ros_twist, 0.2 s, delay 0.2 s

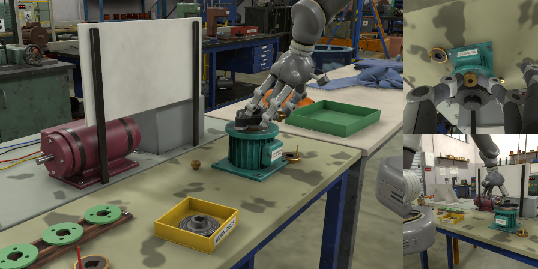R 540 171 192, 27 10 -96, -36 93 0, 22, tips 0 -25 175, 30 98 175, 0 21 178, -30 95 176. Camera -474 720 495, 91 -29 -31, -30 -95 1

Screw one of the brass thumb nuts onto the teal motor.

twist: {linear: {x: 0.083, y: 0.154, z: 0.080}, angular: {x: -0.18, y: 0.55, z: -0.25}}
gripper: {position: 0.007}
thumb: {thumb_x: 0.000, thumb_y: 0.000, thumb_z: 0.000}
index: {index_x: 0.000, index_y: -0.005, index_z: 0.002}
middle: {middle_x: 0.000, middle_y: 0.000, middle_z: 0.000}
ring: {ring_x: 0.000, ring_y: 0.000, ring_z: 0.000}
